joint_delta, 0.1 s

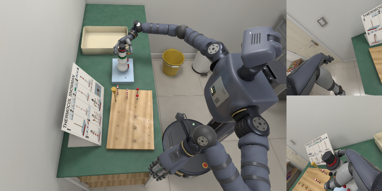R joints 44 68 -42 59 -34 63 173, 582 -440 208, 3 93 -37, 100 -5 -4, 89, tips 15 -5 124, 24 97 126, 6 101 126, -10 40 62, -21 39 58. L joints 96 69 -65 124 73 -105 70, 462 316 349, 0 0 -100, -92 -38 0, 96, tips 15 12 123, 21 -106 124, 4 -106 125, -13 -107 122, -28 -104 102. Torso joints 691. Base. Camera 619 469 1090, -12 -53 -84, -99 11 7

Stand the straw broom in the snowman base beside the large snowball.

R509498500483497515498497t500501500i500500500m500496500r500500502l500500502 B500500500
